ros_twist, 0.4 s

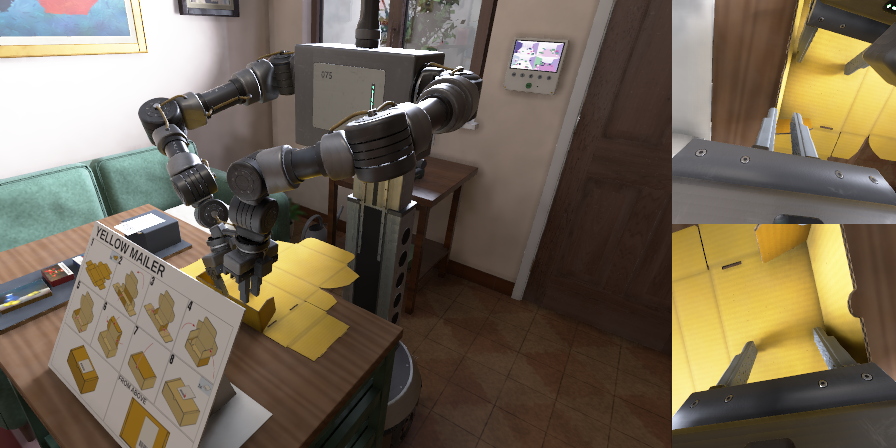R 471 -54 18, 0 43 -90, 100 -1 0, 80. L 525 39 91, 0 -14 -99, -100 1 0, 20. Base. Camera 997 585 629, -73 -51 -46, -59 81 4

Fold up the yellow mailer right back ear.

right_twist: {linear: {x: 0.000, y: 0.000, z: 0.000}, angular: {x: 0.00, y: 0.00, z: 0.00}}
right_gripper: {position: 0.079}
left_twist: {linear: {x: 0.000, y: 0.001, z: 0.001}, angular: {x: 0.00, y: 0.00, z: 0.00}}
left_gripper: {position: 0.020}
cmd_vel: {linear: {x: 0.000, y: 0.000}, angular: {z: 0.000}}
